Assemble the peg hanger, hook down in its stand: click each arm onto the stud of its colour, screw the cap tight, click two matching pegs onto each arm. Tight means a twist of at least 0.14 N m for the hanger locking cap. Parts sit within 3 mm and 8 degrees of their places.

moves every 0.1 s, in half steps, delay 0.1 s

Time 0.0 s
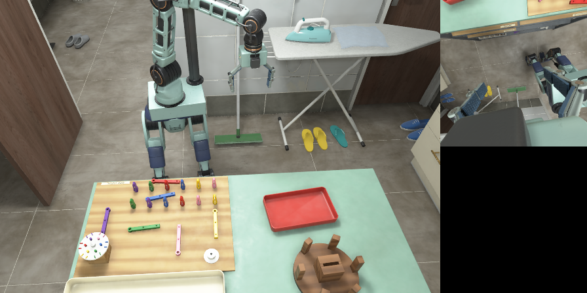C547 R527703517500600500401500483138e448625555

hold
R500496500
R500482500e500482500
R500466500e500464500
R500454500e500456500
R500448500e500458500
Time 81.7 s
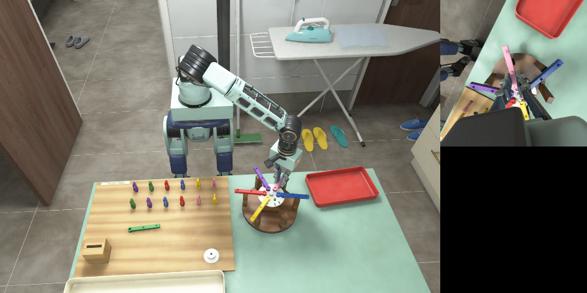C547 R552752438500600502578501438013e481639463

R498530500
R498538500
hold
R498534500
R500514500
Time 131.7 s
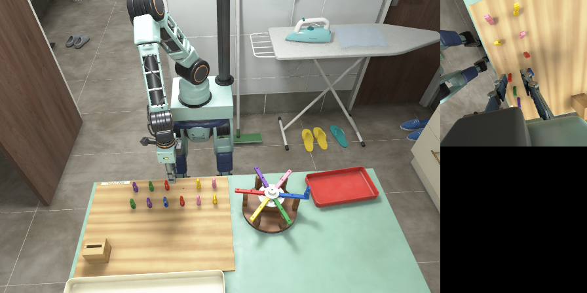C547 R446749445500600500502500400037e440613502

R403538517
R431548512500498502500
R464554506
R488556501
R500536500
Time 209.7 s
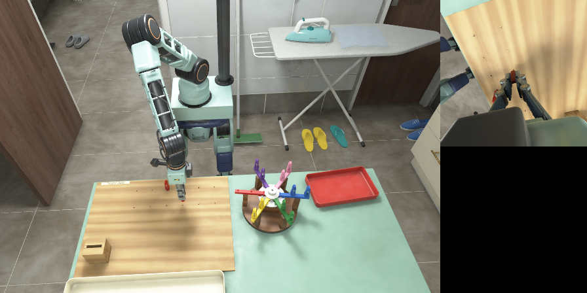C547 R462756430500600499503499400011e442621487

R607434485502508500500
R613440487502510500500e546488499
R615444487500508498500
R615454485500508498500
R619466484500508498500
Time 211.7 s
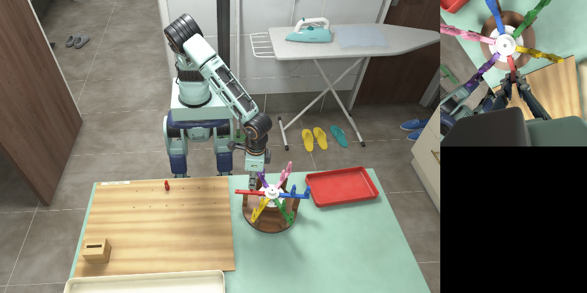C547 R524741427500600501488501401011e471623477

R500516502
R500520502
R500524502
R500522502
R500512502
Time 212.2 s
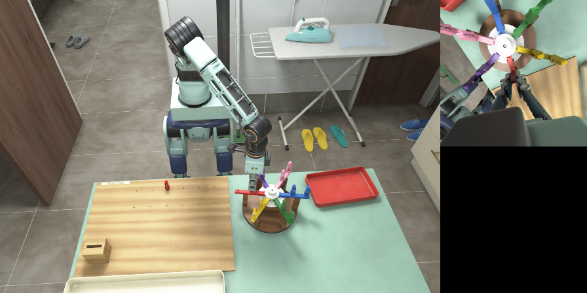C547 R524744427500600501488501401011e471624476

R500500500
R500486500
R500484500
hold
R498498500
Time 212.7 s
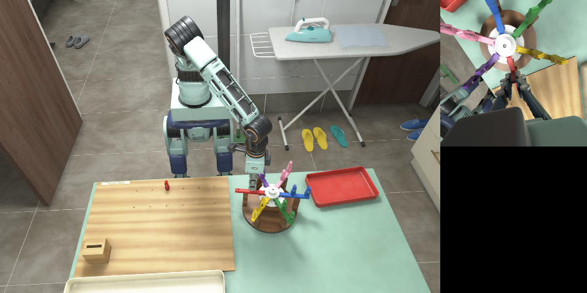C547 R525742427500600501488501401011e471623477

hold
hold
R498508502500502500500
R496514502500502500515e495506493
R498510502
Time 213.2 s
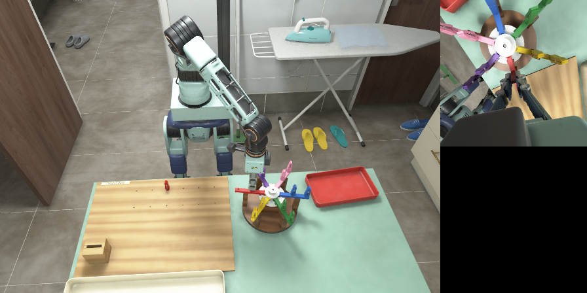C547 R524742427500600501488501401011e471623477

hold
R502500500
R502496500
R500472500
R496446500500500500512
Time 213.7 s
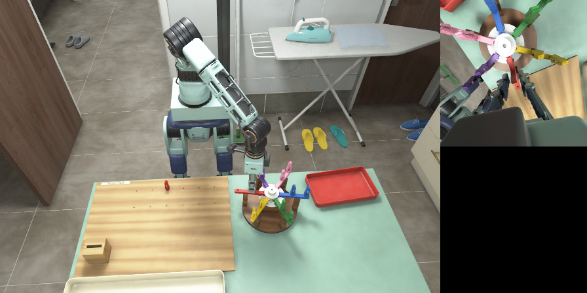C547 R524743428500600501487501401026e470624476

R475430507
R449430514500498500500
R420464521500494500500
R399506528500494500500
R389530529500494500500
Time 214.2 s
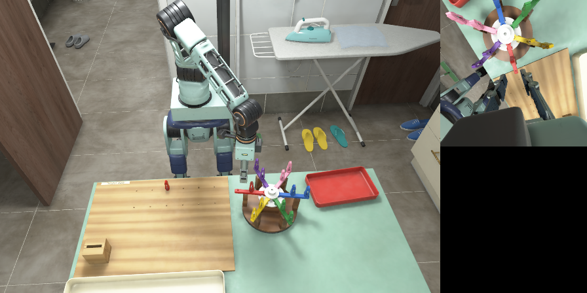C547 R511729431500600500490500400038e462614491

R387536529500494500500
R391538529500494502500
R391540529502494502500
R391538529500494502500e458498521
R391538531500494502500
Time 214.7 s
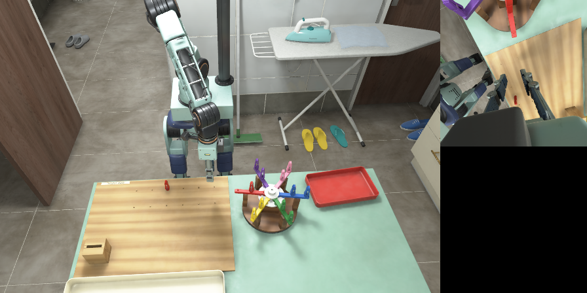C547 R480739439501600500496500400038e451611499

R391538531500494500500
R393538529500494500500
R393540529500494502500
R397544528500494502500
R416550524500496502500
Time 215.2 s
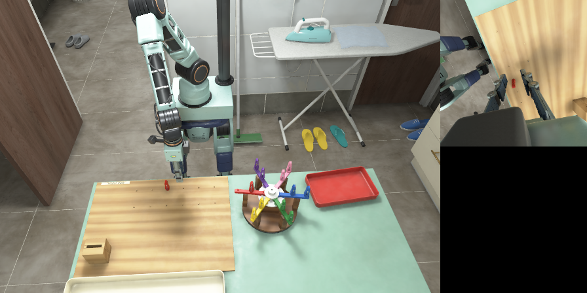C547 R454749446501600500501500400038e441612502

R438556517500498502500
R469558508500498502500
R492554501
R502534500
R502510500
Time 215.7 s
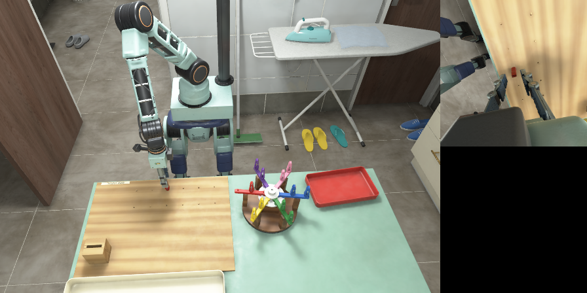C547 R440764450501600500504500400038e431619496

hold
hold
R500516498
R502530496500500500462
R502524496
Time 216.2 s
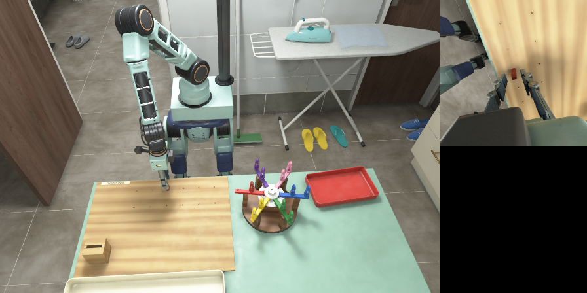C547 R440768450500600500504500400038e431622492

hold
hold
hold
hold
R500496500
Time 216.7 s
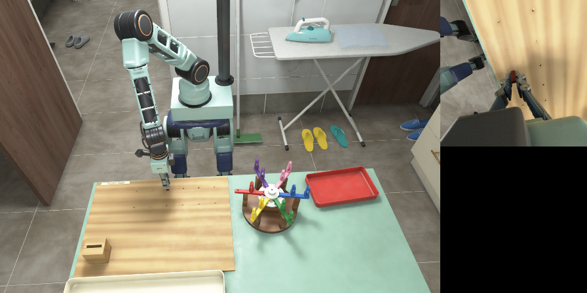C547 R440769450500600500504500400011e431622491

R500474500
R504448500
R530430495500502500500
R561426489500504500500
R586438482500506500500
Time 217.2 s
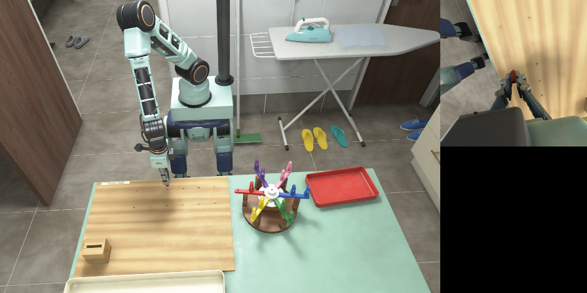C547 R444757449500600499503499400011e438614500

R600454478502506500500
R606460476502506500500
R606462478500506498500
R606460478500508498500
R606462478500508498500
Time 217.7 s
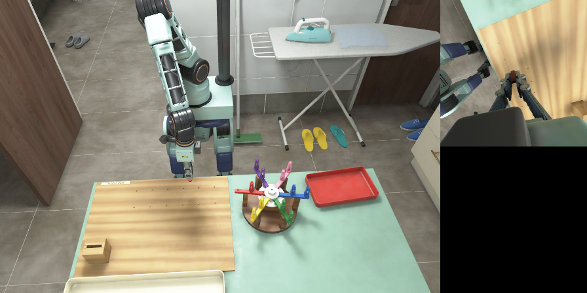C547 R472745443499600500497499400011e451611499

R608464475500506498500e530502482
R606466478500506498500e527506477
R608478477500508498500
R606490478500508498500
R588500480500506500500
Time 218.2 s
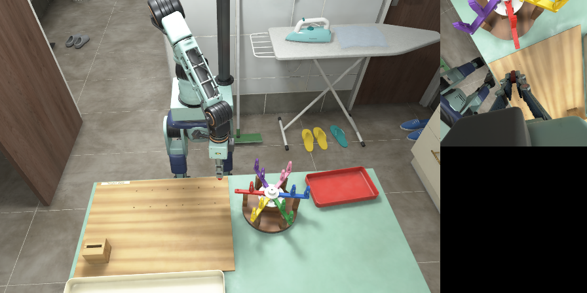C547 R501736437499600500490500401011e461613491

R563506485
R531506492498502498500
hold
R500500502500500498500
hold
